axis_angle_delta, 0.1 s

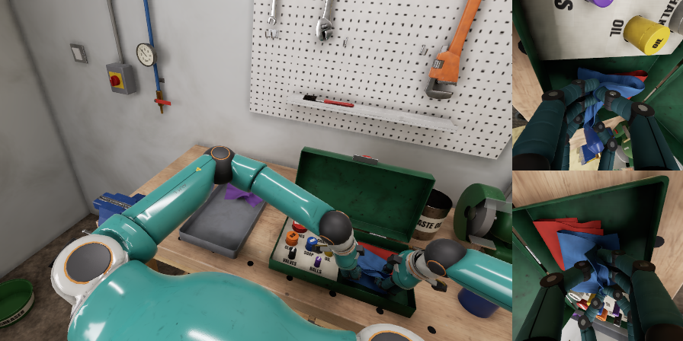R 411 -307 53, 42 19 -89, -90 19 -38, 0, tips 0 -6 143, 12 7 145, -12 8 145. L 416 -230 53, 37 -38 -85, 92 6 38, 0, tips 0 5 143, 12 -6 145, -12 -6 145. Base. Camera -125 -86 665, 80 22 -55, 30 -95 5

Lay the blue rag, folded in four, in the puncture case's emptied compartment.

right position: 0.0 0.0 -0.1; rotation: 0.26 -0.97 0.00 0.5; thumb: 0.0 1.5 -0.8; index: 0.0 -1.3 -0.6; middle: 0.0 -1.2 -0.5
left position: -0.1 0.1 -0.1; rotation: 0.00 0.00 1.00 0.5; gripper: 0.0; thumb: 0.0 -1.6 -0.9; index: 0.0 1.3 -0.6; middle: 0.0 1.2 -0.6
base: 0.0 0.0 0.0
